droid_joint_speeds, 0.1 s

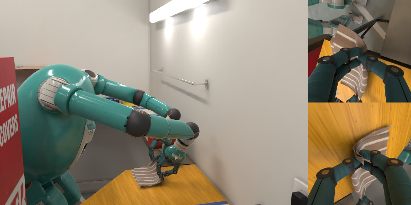R joints 90 43 -77 72 -73 88 40, 465 -111 741, -48 14 -87, -88 -13 46, 0, tips 0 -5 144, 12 7 146, -12 8 146. L joints 80 46 -66 87 -79 82 66, 431 78 741, -42 -29 -86, 87 16 -47, 0, tips 0 7 145, 12 -5 146, -12 -5 146. Torso joints 412. Base. Camera 421 -1309 1276, 1 98 -18, 100 -1 0

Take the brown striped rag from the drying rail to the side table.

[-0.02, -0.12, -0.02, -0.25, 0.00, 0.03, -0.13, 1.00, 0.000, 0.000, 0.000, 0.000, 0.000, 0.000, 0.000, 0.000, 0.000, -0.01, -0.07, -0.02, -0.17, -0.01, 0.01, -0.12, 1.00, 0.000, 0.000, 0.000, 0.000, 0.000, 0.000, 0.000, 0.000, 0.000, 0.000, 0.000, 0.000, 0.00]
